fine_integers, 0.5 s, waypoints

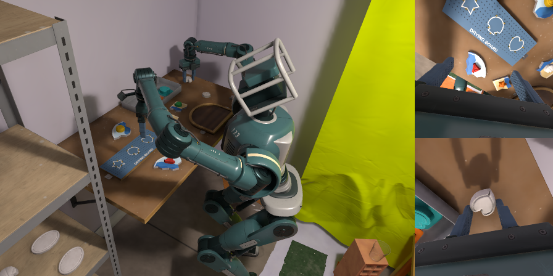R 389 -614 886, 1 0 -100, -78 -62 -1, 46. L 461 21 1022, 0 0 -100, 0 -100 0, 110. Base. Camera 185 950 1765, 3 -77 -64, -99 -10 7
38935,-61379,88566,-28290,13615,-228,4588,46085,2107,102167,-31413,-6,45,11000,0,0,0

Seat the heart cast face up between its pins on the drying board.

38927,-61374,92396,-28298,13620,-218,4163,46079,2115,102171,-31415,-5,42,11000,1,7,0
